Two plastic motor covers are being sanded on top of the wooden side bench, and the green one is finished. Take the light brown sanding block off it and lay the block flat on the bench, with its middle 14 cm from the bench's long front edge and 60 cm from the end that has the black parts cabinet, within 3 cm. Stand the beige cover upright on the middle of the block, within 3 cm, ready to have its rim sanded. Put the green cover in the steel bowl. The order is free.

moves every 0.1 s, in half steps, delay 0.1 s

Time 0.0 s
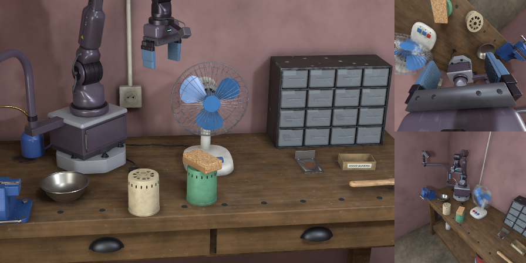C521 R478624691500600500439500421094e428578747

hold
R506510502500502500500
R517526505499504498500
R529546506497508497500
R537562508497510497500
R543574510495512495500
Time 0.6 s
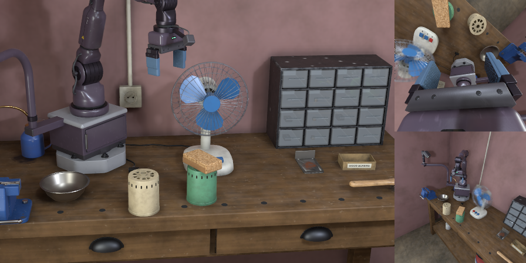C521 R483631692501600499435500424094e429578746

R549584512495512495500
R549590510495510495500
R549590510497510495500
R545590509497510497500
R542594506497508497500
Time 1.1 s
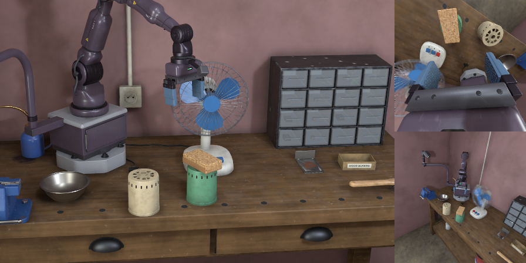C521 R496654694505600495428500431094e437581743

R540594505497506497500
R536594504497506497500
R532584505497506497500
R524570503499506498500
R516550500499504498500
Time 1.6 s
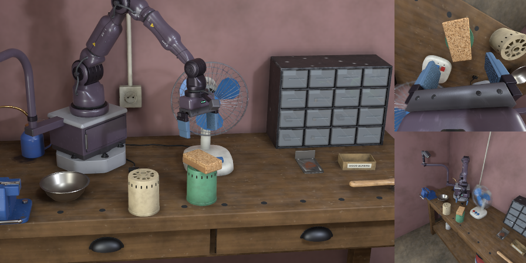C521 R506679696507599491423500436094e449589737

R508534500
R504520501
hold
hold
R500500500
R496514501500502500500
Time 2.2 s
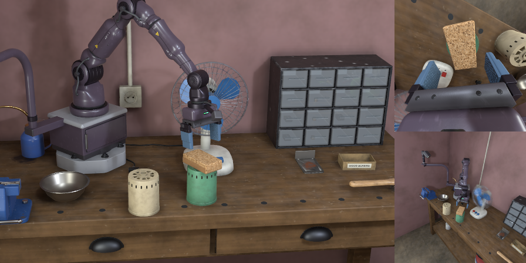C521 R507686696508599491423500437094e454593735

R489528501
R487538503
R489544501
R494540500
R496534499
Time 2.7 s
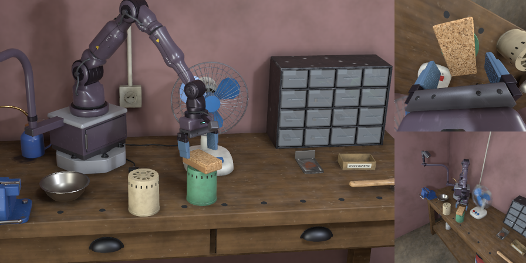C521 R505694696507599491422500437094e456595733

R500524500
R500516500
R500508500
R500502500
hold
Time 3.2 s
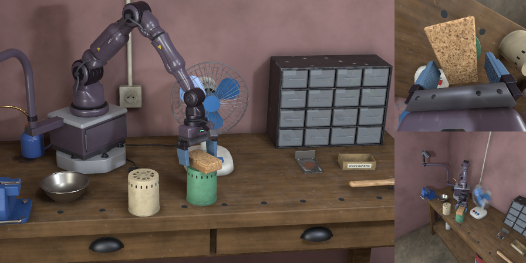C521 R505699696507599491422500437094e458598731

hold
R500500500500500500460
R500500500500500500460
R500500500500500500460
R500500500500500500460
R500500500500500500490
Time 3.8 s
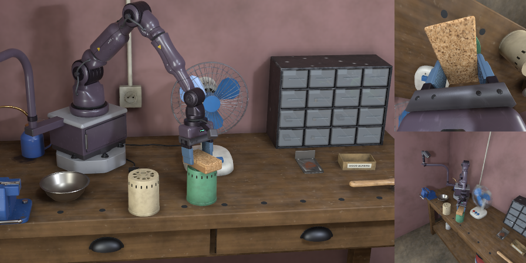C521 R505699696508599491422500437061e458598731

R500500500500500500490
R502492501500500500490
R506478502
R521472508500494500500
R543474518500484500500
R563482526500474500500
R579492530500470500500
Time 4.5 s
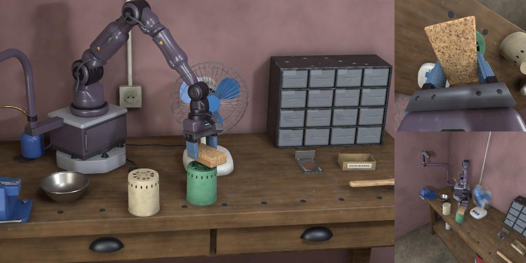C521 R510694698508599491426500433061e458597733

R585508530500468500500
R584528528499466498500
R579546522499468498500
R572562518500470500500
R565570514500470500500
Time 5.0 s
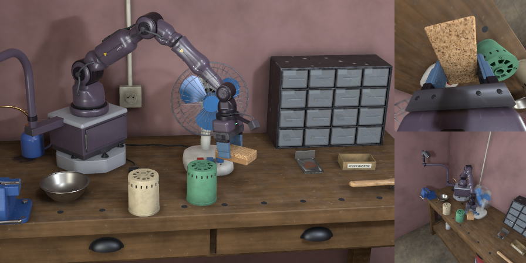C521 R531699706510599494449500414061e469608733

R559572510501472498500
R552568508501474498500
R542558508501478498500
R527544506499482498500
R516528502498488499500
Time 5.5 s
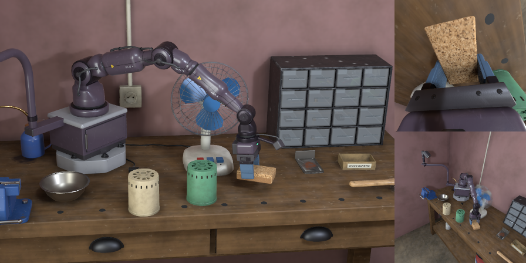C521 R546717709511599497472500404061e479630731

R508514500500494500500
R502506501
hold
R498500499500500500500
hold
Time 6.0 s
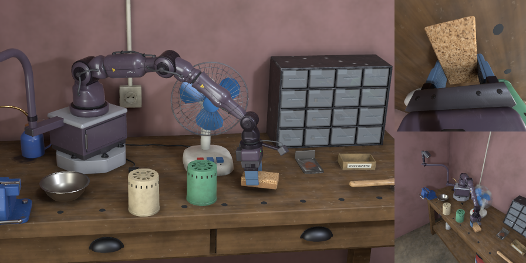C521 R549721709512599497478500403061e481635731

R500506500
R500516500
R500524500
R500524500
R500520500
R502512501
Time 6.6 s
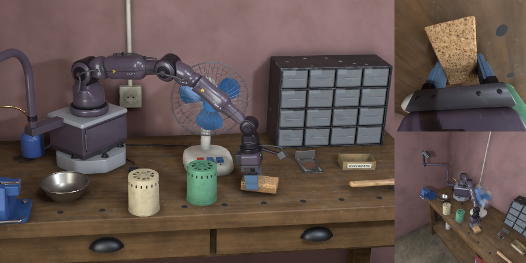C521 R548725709512599497478500403061e481638730

R502506501
hold
hold
R498502499500500500533
hold
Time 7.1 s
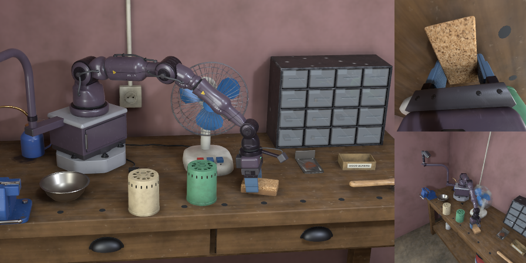C521 R549727709512599497478500403061e482640731

hold
hold
R500490500
R500470500
R496448499500502500500
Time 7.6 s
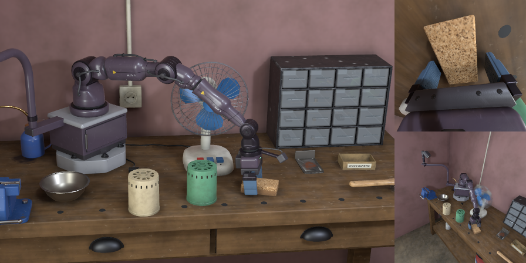C521 R548726709512599497478500403094e482639730

R489428495500506500500
R474420489501514502500
R457418482503524505500
R444424476502532507500
R437434474502534507500
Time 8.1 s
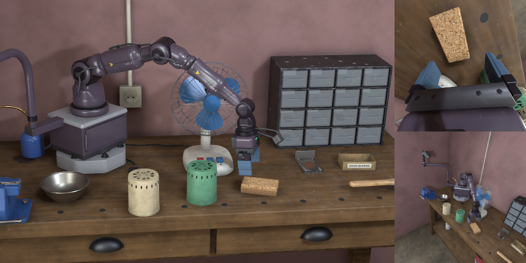C521 R543708707510599497468500405094e476622730

R431446472502534507500
R425456471505534505500
R417468468505534505500
R410482464505534505500
R416496468503532505500
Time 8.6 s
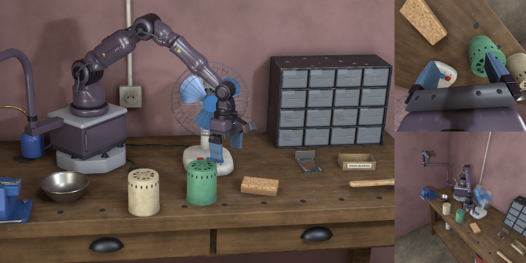C521 R523694699504600498439501421094e465605730

R434504475503526505500
R457506484503520505500
R477506492501512502500
R491506495502506501500
hold
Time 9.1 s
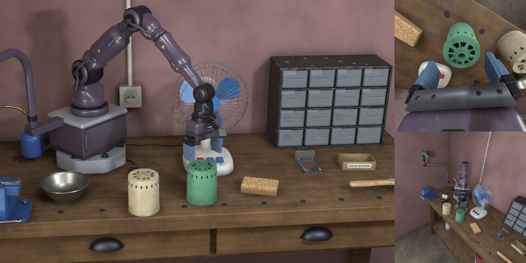C521 R508694693500600500423500436094e459600728

hold
R500500500499500502500
hold
hold
R500516500
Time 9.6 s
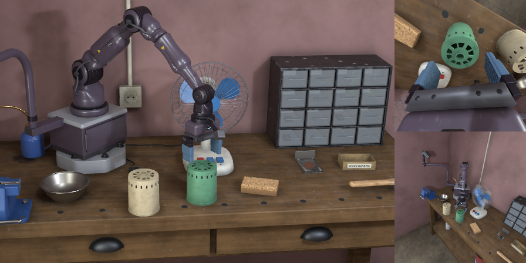C521 R508695693500600500422500437094e459601728

R498534499
R498548499
R500552500
R500548500
R500538500
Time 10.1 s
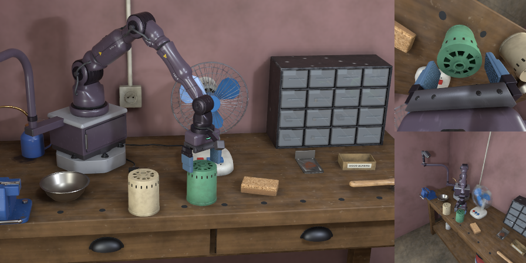C521 R507704693499600500423500437094e462605726

R500526500
R500518500
R500510500
hold
hold
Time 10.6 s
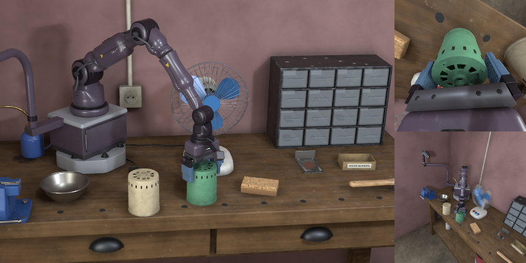C521 R507711693500600500423500437094e464609724

hold
R500498500500500500496
hold
R500500500500500500496
hold
R500500500500500500496
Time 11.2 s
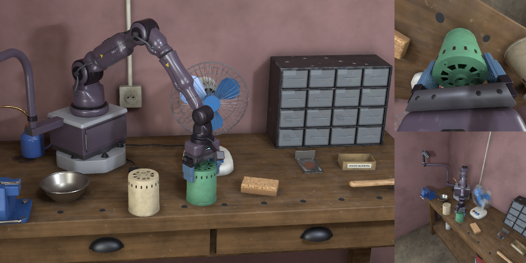C521 R508710693500600500423500437087e464609724

R500500500
R500500500500500500496
hold
R498492499
R496478501
R480470505
R457468513500502500500
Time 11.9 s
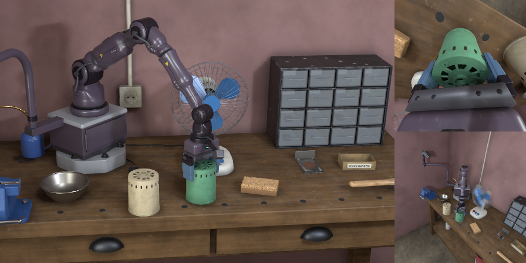C521 R507709693500600500423500437086e463608725

R434470519500504500500
R417470522500504500500
R408472526500504500500
R405474527500504500500
R404478525
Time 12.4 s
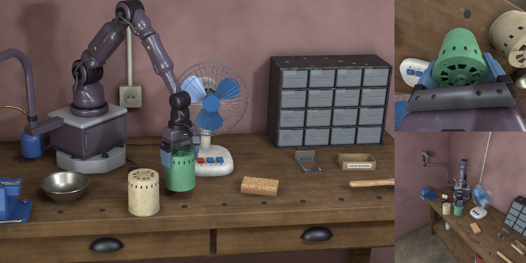C521 R489700698500600500421500439086e452594729

R403480520502504501500
R402480516
R399482511499504502500
R399484505499504502500
R401486499500504500500
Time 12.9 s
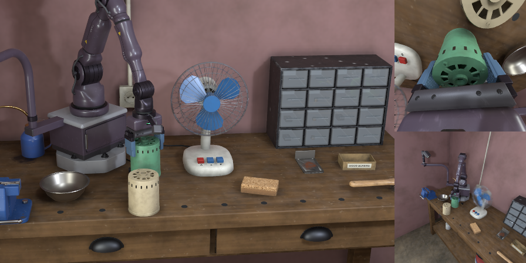C521 R462695703500600500419500442086e436583735

R400490493500506500500
R398492486
R400494480501504502500
R401496476501504502500
R401498474499504502500
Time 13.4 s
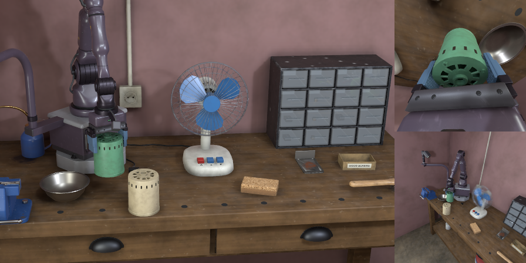C521 R435692701500600500416500445086e423580738

R404498473500506500500
R416500474
R429504480499504502500
R446506485499504502500
R466508488
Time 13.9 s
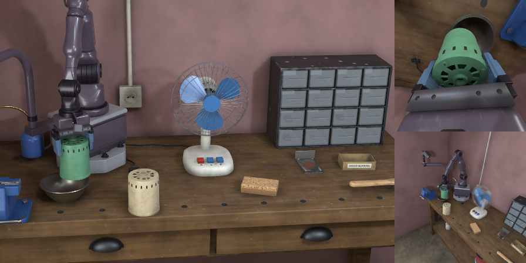C521 R411692695500600500414500449086e415580735

R481508493500502500500
R492504498
hold
hold
R498512501
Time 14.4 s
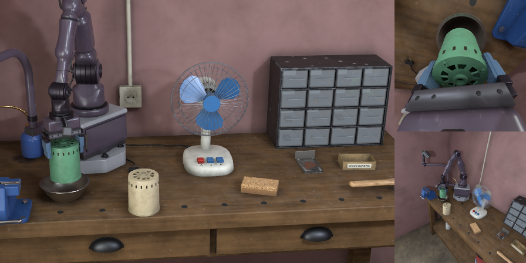C521 R406694693500600500413500450086e413581732

R493528502
R493540502
R496544501
R498538499
R500530500
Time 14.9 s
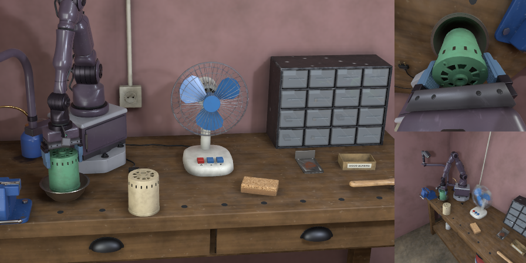C521 R405703693500600501413500450086e412585725

R500520500
R500512500
R500506500
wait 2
R500500500
hold
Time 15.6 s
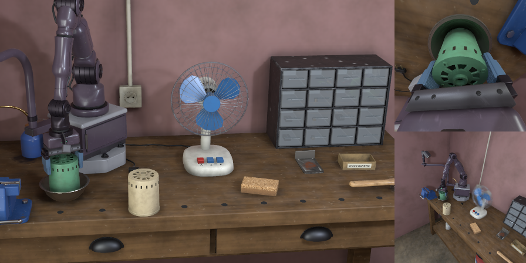C521 R405707693500600500413500450086e411588720

hold
hold
hold
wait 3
R500500500500500500510
hold
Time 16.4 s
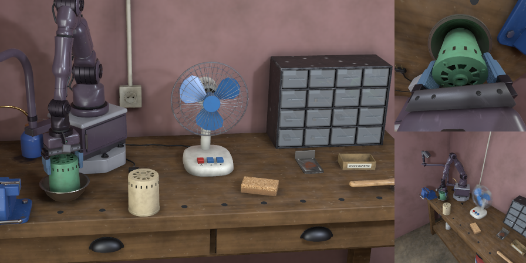C521 R405707693500600500413500450087e411588720

hold
hold
R500496500
R500480500
R500460500
R502440499
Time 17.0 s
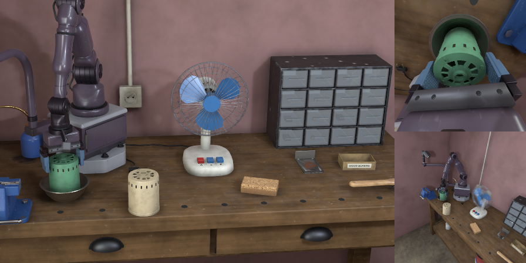C521 R405704693500600500413500450094e411587722

R514432496500498500500
R546444484498492499500
R575462476496486499500
R592484470497482497500
R595498466497482497500
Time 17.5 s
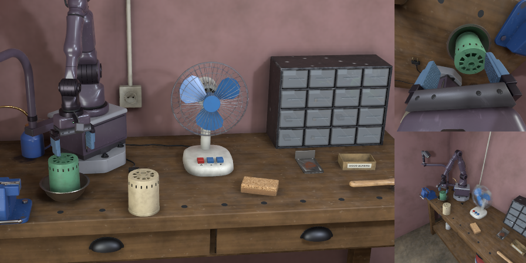C521 R416690689501600498417500444094e416580735

R596504469497484497500
R598506469497484497500
R597506471497484497500
R597506473497484497500
R597506473497484497500
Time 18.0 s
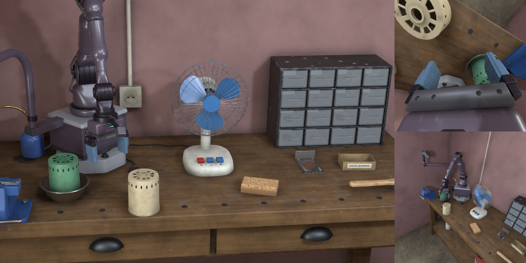C521 R443691681503600496427500432094e425584729

R594508475499486498500
R578510480499488498500
R563510484497488497500
R541510489497490497500
R523510494499492498500
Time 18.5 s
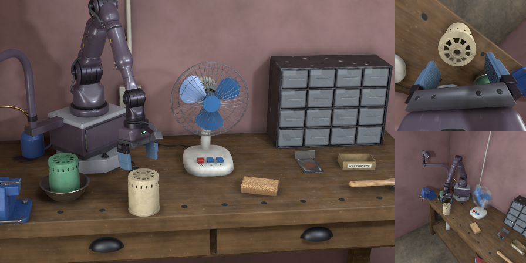C521 R463693676505600495435500424094e435590723

R509508496
R502502499
hold
hold
R500516500
R500534500
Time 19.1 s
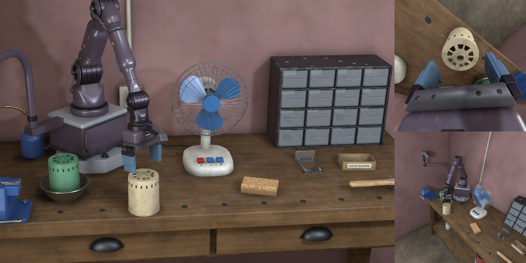C521 R466695675507600495438500422094e436591722

R500548500
R500550500
R500546500
R500536500
R500526500
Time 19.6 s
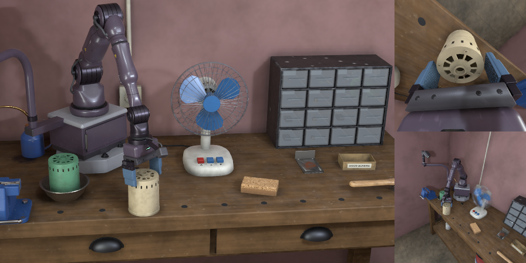C521 R466706675507600495438500422094e439597716

R500518500
R500510500
hold
hold
hold
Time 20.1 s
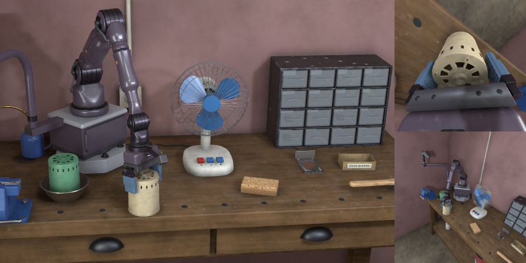C521 R466710675507600495438500422094e441600713

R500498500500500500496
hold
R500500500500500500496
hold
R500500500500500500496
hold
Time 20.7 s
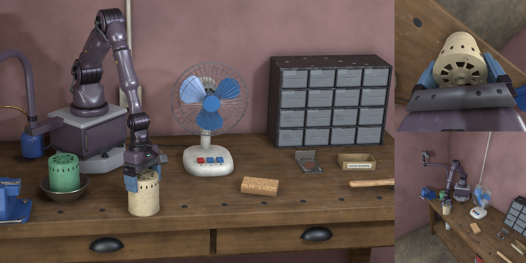C521 R466710675507600495438500422086e441599714

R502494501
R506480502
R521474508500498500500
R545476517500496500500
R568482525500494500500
